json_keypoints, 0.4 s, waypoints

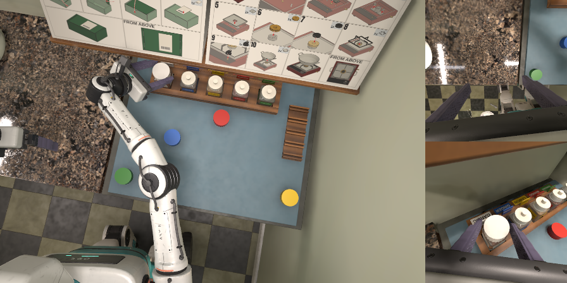R 720 -155 131, 49 -53 -70, -73 -68 0, 69. L 440 175 279, 0 0 -100, 0 -100 0, 128. Base. Camera 332 -328 1158, 15 0 -99, 2 -100 1
{"right": {"points": [661.6, -91.5, 214.4, 752.7, -124.6, 130.8, 687.3, -185.2, 131.0]}, "left": {"points": [440.1, 175.5, 398.9, 440.1, 101.4, 278.9, 440.0, 249.4, 278.8]}, "base": [0.0, 0.0, 0.000]}

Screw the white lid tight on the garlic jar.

{"right": {"points": [641.0, -122.1, 215.3, 738.0, -114.3, 132.0, 703.9, -196.7, 132.3]}, "left": {"points": [440.0, 174.9, 398.9, 440.0, 100.9, 278.9, 440.0, 248.9, 278.9]}, "base": [0.0, -0.1, 0.000]}
